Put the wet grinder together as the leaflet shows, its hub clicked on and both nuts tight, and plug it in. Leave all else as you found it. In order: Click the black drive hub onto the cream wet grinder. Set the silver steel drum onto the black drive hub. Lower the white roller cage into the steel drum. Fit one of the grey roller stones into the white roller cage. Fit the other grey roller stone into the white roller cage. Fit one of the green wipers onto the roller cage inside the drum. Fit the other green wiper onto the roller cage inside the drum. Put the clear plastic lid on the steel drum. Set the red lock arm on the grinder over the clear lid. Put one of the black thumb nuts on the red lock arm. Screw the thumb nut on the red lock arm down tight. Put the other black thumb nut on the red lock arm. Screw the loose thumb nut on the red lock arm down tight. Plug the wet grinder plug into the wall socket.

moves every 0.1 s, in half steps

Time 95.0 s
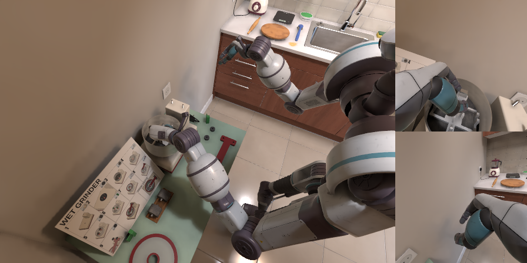C554 R541667494437577512518500598017t521532653i523584655m508555593e653705454 L464702401495571571600500506014t522465653i523417655m509445579e557713281

L500500500
hold
hold
hold
hold
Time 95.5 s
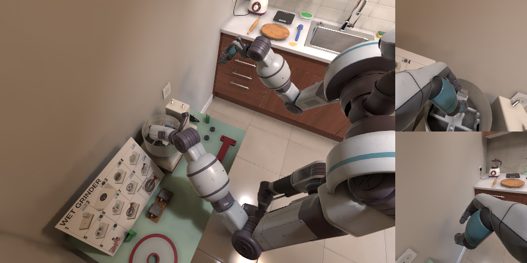C554 R541667494437577512518500598017t521532653i523584655m508555593e653705454 L464702401495571570600500506014t522465653i523417655m509445579e558713281

hold
Lt502485496i502515496
L500500500t501493498i501507498
Lt500501500i500500501
Li500499500
Li500499500
Lt500501500i500499499
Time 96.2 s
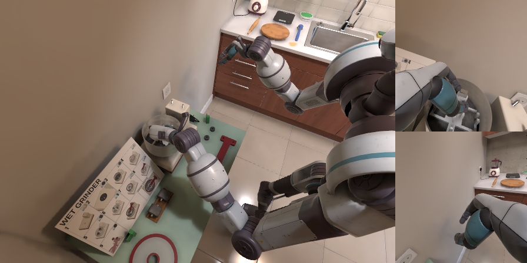C554 R541667494437577512518500598017t521532653i523584655m508555593e653705454 L464702401495571570600500506017t522467654i523415655m509445579e558713281

Lt500501500i500499500
Lt500506500i499495500m500500501
Lt500511500i499492500m500501507
Lt499508500m500502509
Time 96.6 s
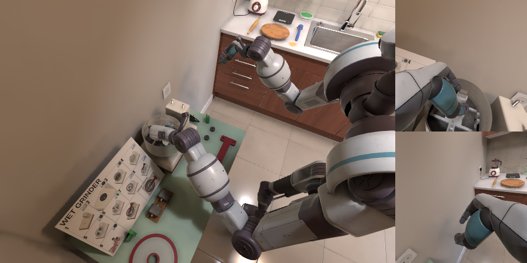C554 R541667494437577512518500598017t521532653i523584655m508555593e653705454 L464702401495571570600500506027t522475654i522409655m509445582e558713281

Li499497500m500502509
Lm499500507
Lm499499505
hold
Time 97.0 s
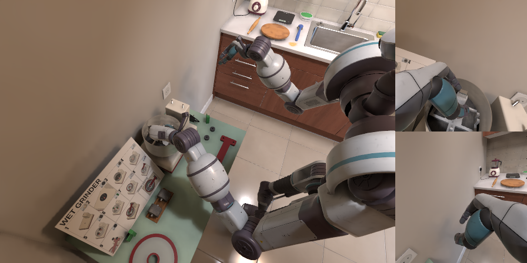C554 R541667494437577512518500598017t521532653i523584655m508555593e653705454 L464702401495571570600500506030t521477654i522407655m508446591e558713281

Lm500499502
hold
hold
L500474500t500501500i500498500
L503448499t500504500i500495500
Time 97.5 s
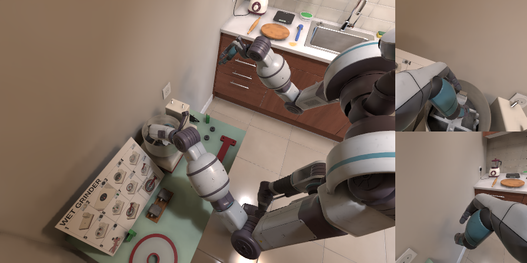C554 R541667494437577512518500598017t521532653i523584655m508555593e653705454 L464698401495571571600501506031t521478654i522406655m508445593e557713281

L515424499497502501500t500508500i500492500
L531418496494504500500t500511500i500490500
L544408488491506501500t500511500i500490500e457478502
L551406480489508502500i500493500e453472495
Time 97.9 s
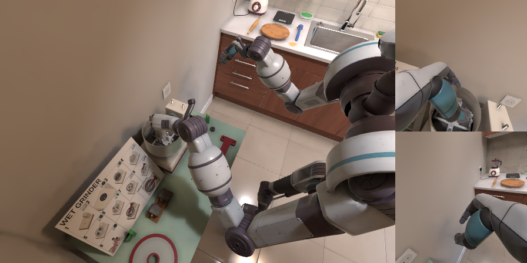C554 R541667494437577512518500598017t521532653i523584655m508555593e653705454 L470683399496573568600502504046t521488654i522396655m508445593e551710283

L554408466487510502500
L552410454485512501500
L546422440485512501500
L540432427485512501500
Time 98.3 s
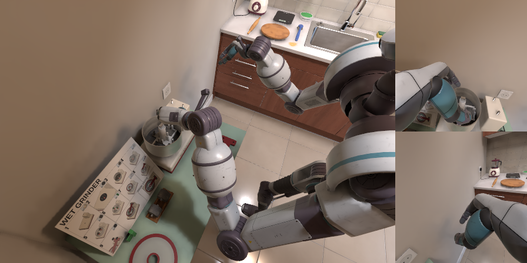C554 R541667494437577512518500598017t521532653i523584655m508555593e654705454 L482663388499580560600504496052t521491654i522393655m508445593e542704280

L530448411485510501500
L522464400483512501500
L512486392483512501500
L501504391483512501500e504476396
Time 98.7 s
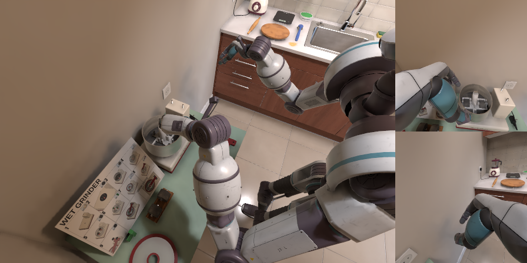C554 R541667494437577512518500598017t521532653i523584655m508555593e654705454 L486657366502586551599505488052t521491654i522393655m508445593e538699266

L494526394483512501500
L486540400484512503500
L479556406484512503500
L477564414484510503500
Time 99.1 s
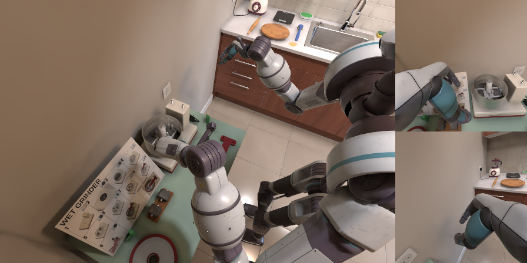C554 R541667494437576512518500598017t521532653i523584655m508555593e654705454 L483667345504592540598506479052t521491654i522393655m508445593e545695243

L473570423484510503500
L470576428484510503500
L468584434484510503500
L468588440484510503500
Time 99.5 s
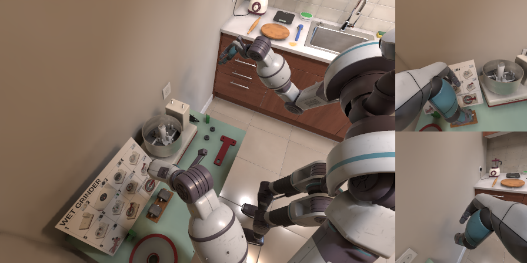C554 R541667494437577512518500598017t521532653i523584655m508555593e654705454 L477684330504596529595505471052t521491654i522393655m508445593e555692226

L468590447484510503500
L466590452484510503500
L464594456486510504500
L465596461486510504500
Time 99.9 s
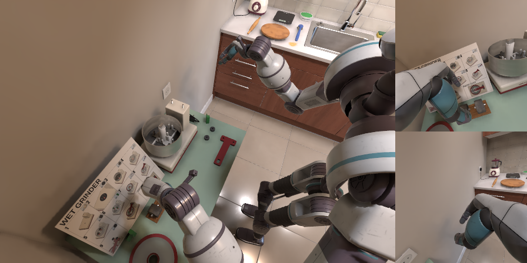C554 R541667494437577512518500598017t521532653i523584655m508555593e654705454 L469704320504598518593503463052t521491654i522393655m508445593e562690218

L465598465486508504500
L464596469488508504500
L469590474489508502500
L472580478490506503500
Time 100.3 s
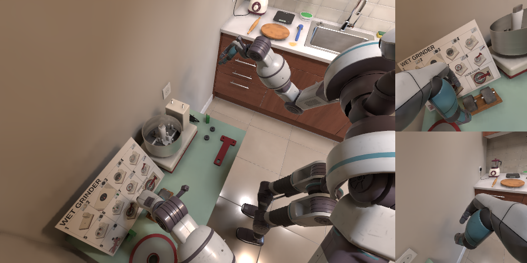C554 R541667494437577512518500598017t521532653i523584655m508555593e653705454 L463722313504599509590501457052t521491654i522393655m508445593e564689217

L477564486493504502500
L482550490495502502500
L489532494497502503500
L493520496
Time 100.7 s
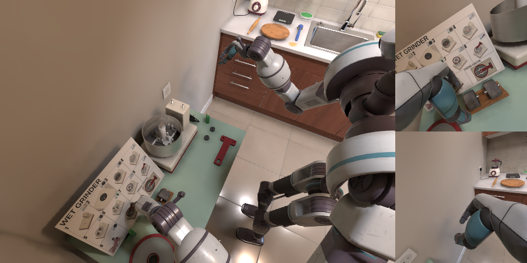C554 R541667494437577512518500598017t521532653i523584655m508555593e653705454 L459733311502600505589500455052t521491654i522393655m508445593e564691218

L497508497
L500504500500500500500
L500500500
hold
hold
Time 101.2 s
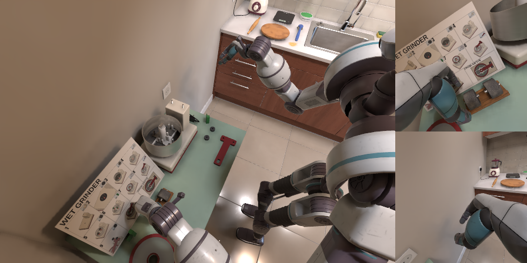C554 R541667494437577512518500598017t521532653i523584655m508555593e653705454 L459734311502600505589500455052t521491654i522393655m508445593e564691218

hold
L500514506
L500528513
L502538518
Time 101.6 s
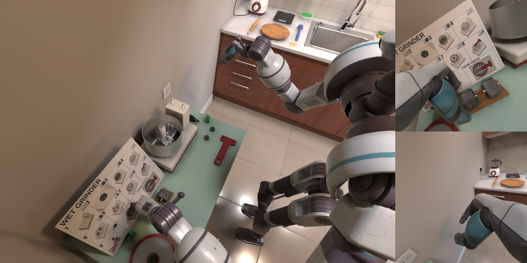C554 R541667494437577512518500598017t521532653i523584655m508555593e654705454 L459738312503600505589500455052t521491654i522393655m508445593e564692219

L505540516500498500500
L506538513
L506530508
L502520505
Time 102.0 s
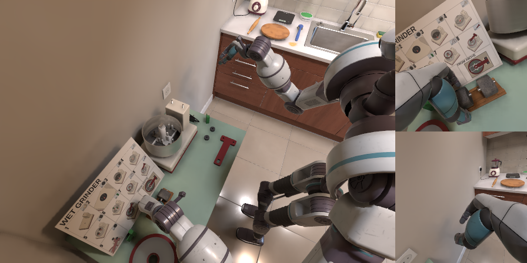C554 R541667494437577512518500598017t521532653i523584655m508555593e653705454 L460745315503600505590500456052t521491654i522393655m508445593e566695223

L501514503
L501506503
hold
hold
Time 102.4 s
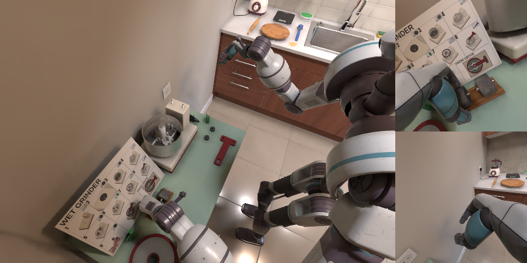C554 R541667494437577512518500598017t521532653i523584655m508555593e653705454 L460746315503600505590500456052t521491654i522393655m508445593e567696223

hold
Lt500497500i500503500
Lt500496500i500504500
Lt500496500i500504500
Lt500496500i500504500
Lt500497500i500504500
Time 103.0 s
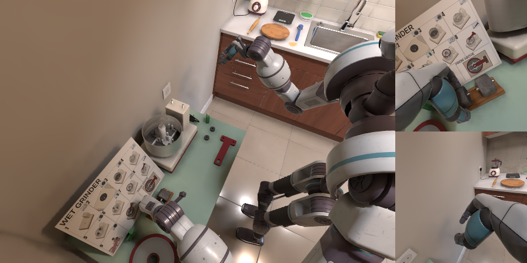C554 R541667494437577512518500598017t521532653i523584655m508555593e653705454 L460746315502600505590500456046t521487654i522397655m508445593e567696223

Lt500497500i500505500
Lt500496500i500505500
Li500505500
Lt500496500i500505500
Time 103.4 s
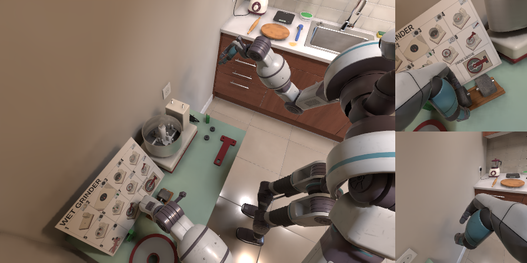C554 R541667494437577512518500598017t521532653i523584655m508555593e653705454 L460746315502600505590500456038t521483654i522403655m508445593e567696223

Lt500496500i500505500
Lt500496500i500500499
Lt500496500i500499500
Lt500498500i500504500
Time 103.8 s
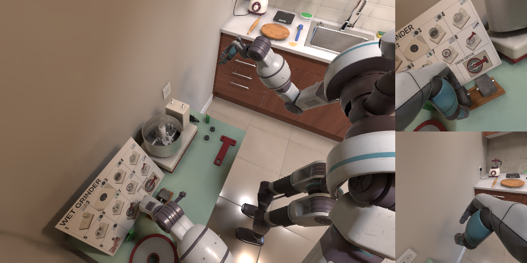C554 R541667494437577512518500598017t521532653i523584655m508555593e653705454 L460746315503600505590500456035t521480654i522404654m508445593e567696223

Lt501492499i501513499m500500497
Lt501485497i502520497m500501496
Lt502482497i503520496
L500500500t501480496i503521496m500500496
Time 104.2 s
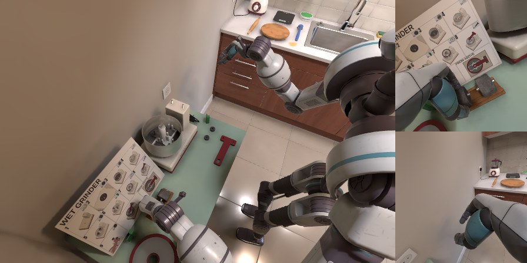C554 R541667494437577512518500598017t521532653i523584655m508555593e653705454 L460746315502600505590500456032t521479653i522407655m508446589e567696223

Lm500500496
Lm500500496
Lt501481497m500500496
hold
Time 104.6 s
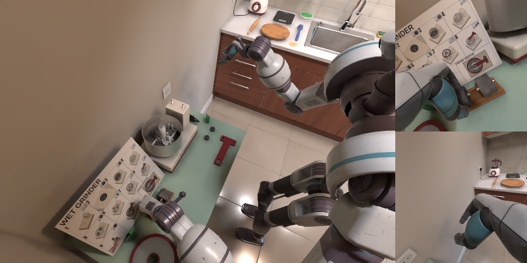C554 R541667494437577512518500598017t521532653i523584655m508555593e653705454 L460746315502600505590500456031t521479653i522407655m508446584e567696223

L500486500m500500496
L500464500
L498438512m500499497
L499424534
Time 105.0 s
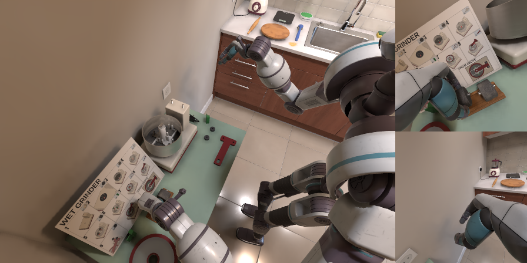C554 R541667494437577512518500598017t521532653i523584655m508555593e653705454 L460737317502600505590500456032t521479653i522408655m508445580e565695223

L500422557498502499500
L498422573
L496426579500502500500
L496428581
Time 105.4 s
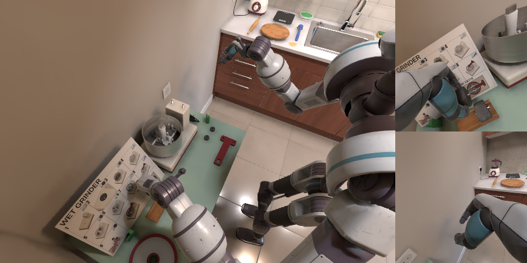C554 R541667494437577512518500598017t521532653i523584655m508555593e653705454 L459722332502600505589500455032t521479653i522408655m508445580e555696231

L499432584
L498432586500502500500
L497434588
L497436588500502500500
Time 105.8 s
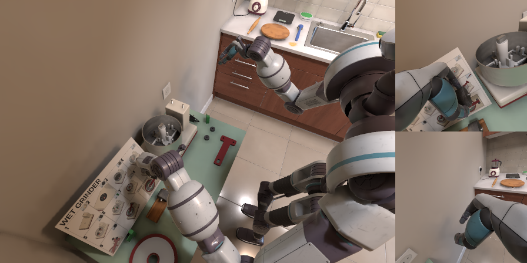C554 R541667494437577512518500598017t521532653i523584655m508555593e653705454 L459708350502600505589500454032t521479653i522408655m508445580e544696246

L497438588
L497438588500502500500
L497438590
L498442592500502500500
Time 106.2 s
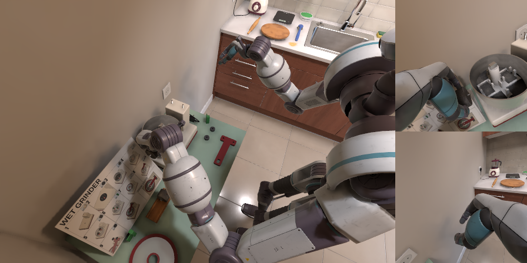C554 R541667494437577512518500598017t521532653i523584655m508555593e653705454 L458695369503600505588500453032t521479653i522408655m508445580e533694264

L497444594
L497446596
L498464586
L499492570502502501500
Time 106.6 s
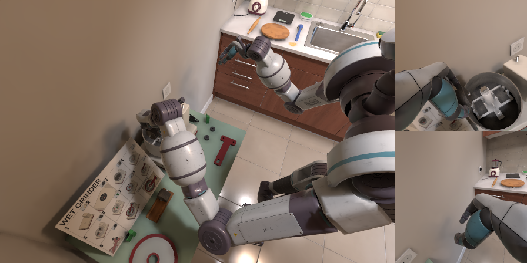C554 R541667494437577512518500598017t521532653i523584655m508555593e653705454 L457687388503600504588500452032t521479653i522408655m508445580e524690283

L500520544
L500536519
L499536502
L501528496
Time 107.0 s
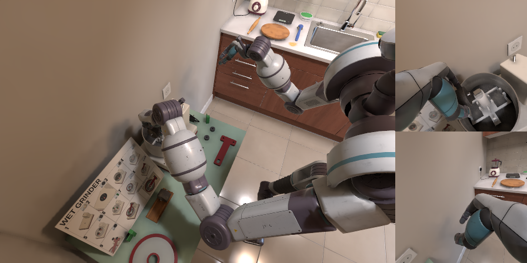C554 R541667494437577512518500598017t521532653i523584655m508555593e653705454 L457694392503600505588500452032t521479653i522408655m508445580e526692287

L501514498
hold
hold
hold
hold
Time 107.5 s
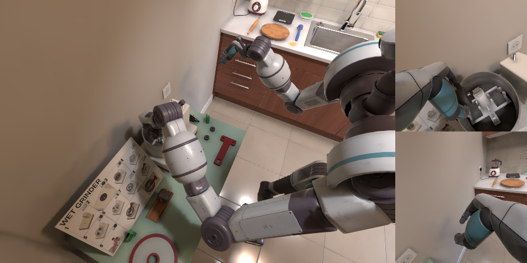C554 R541667494437577512518500598017t521532653i523584655m508555593e653705454 L457695392503600505588500452032t521479653i522408655m508445580e527693286

L503512499500498500500
L505528498500496500500
L506544496498496499500
L504550495500496500500
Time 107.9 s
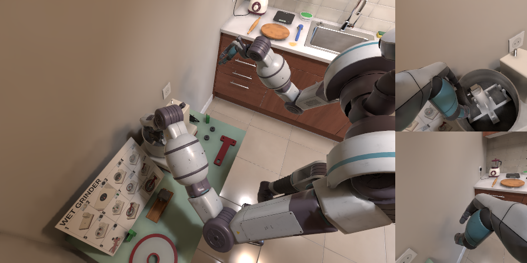C554 R541667494437577512518500598017t521532653i523584655m508555593e654705454 L458701391503600505589500454032t521479653i522408655m508445580e530695285

L503550497
L501548498
L500538500
L500528500
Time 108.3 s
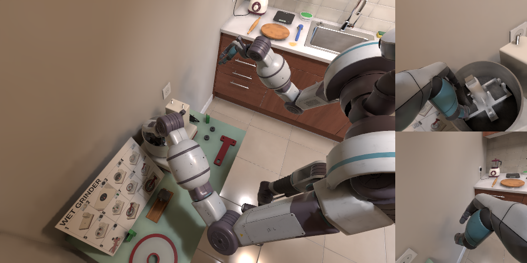C554 R541667494437577512518500598017t521532653i523584655m508555593e653705454 L458710391503600505589500455032t521479653i522408655m508445580e534698283

L502518501
L502512501
hold
L500500500
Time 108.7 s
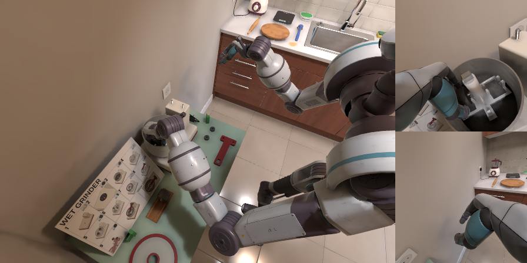C554 R541667494437577512518500598017t521532653i523584655m508555593e653705454 L458714391503600505589500454032t521479653i522408655m508445580e535699283

hold
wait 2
L500500500
L500504500
L500508500
